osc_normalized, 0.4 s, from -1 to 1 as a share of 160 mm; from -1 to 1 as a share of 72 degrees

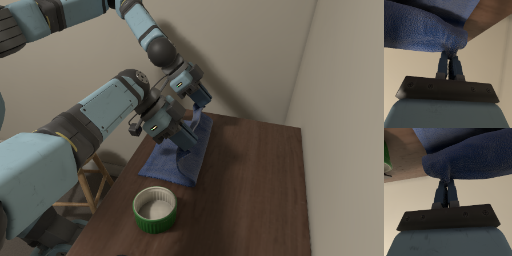R 581 208 108, 72 4 -69, -5 100 1, 5. L 573 403 108, 69 3 -72, -5 100 0, 7. Camera 708 -281 510, -19 79 -58, 97 26 3

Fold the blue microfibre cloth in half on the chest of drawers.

[-0.375, -0.014, -0.242, 0.006, -0.090, 0.003, 0.86, -0.381, -0.011, -0.237, 0.010, -0.116, 0.000, 0.86]
